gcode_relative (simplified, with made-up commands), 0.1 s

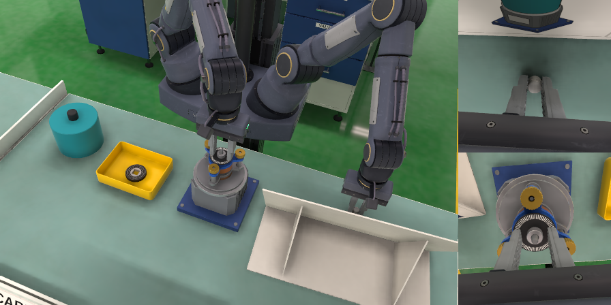R 441 113 181, 0 0 -100, 1 -100 0, 32. L 351 465 15, 0 0 -100, 1 -100 0, 17. Base. Camera 1066 334 916, -64 -21 -74, -36 93 4

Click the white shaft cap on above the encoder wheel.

T1 G91 G1 X0.2 Y0.0 Z6.5
T2 G91 G1 X0.2 Y-0.1 Z4.4 A0.0 B0.0 C0.0 S0.0
